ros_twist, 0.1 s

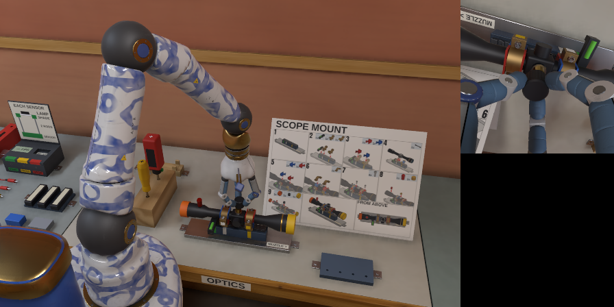R 385 -189 139, 1 0 -100, 27 96 0, 21, tips 0 -20 146, 16 8 146, -15 9 146. Base. Camera -491 -384 915, 80 19 -57, 22 -98 -3

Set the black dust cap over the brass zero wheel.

twist: {linear: {x: 0.001, y: 0.002, z: -0.026}, angular: {x: 0.00, y: 0.00, z: 0.00}}
gripper: {position: 0.006}
thumb: {thumb_x: 0.000, thumb_y: 0.000, thumb_z: 0.000}
index: {index_x: 0.000, index_y: 0.000, index_z: 0.000}
middle: {middle_x: 0.000, middle_y: 0.000, middle_z: 0.000}
cmd_vel: {linear: {x: 0.000, y: 0.000}, angular: {z: 0.00}}
